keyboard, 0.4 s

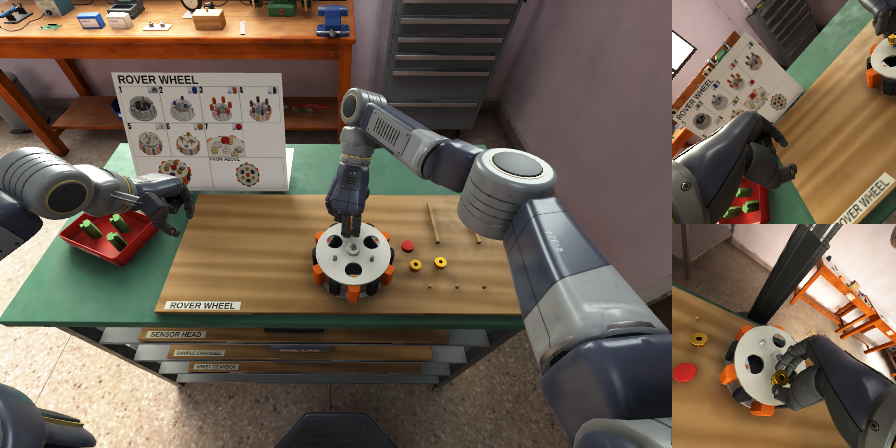R 39 530 408, 1 100 0, -26 0 -97, 18, tips 15 30 124, 24 63 126, 6 63 125, -10 43 56, -22 42 51. L -295 464 365, 0 100 0, -26 0 -96, 17, tips 15 -25 124, 15 -69 126, 6 -43 74, -10 -40 66, -21 -39 59. Base. Head 0 52. Camera 637, 0 79 61, 100 0 0

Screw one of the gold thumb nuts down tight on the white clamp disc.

R> d1 f7 x14
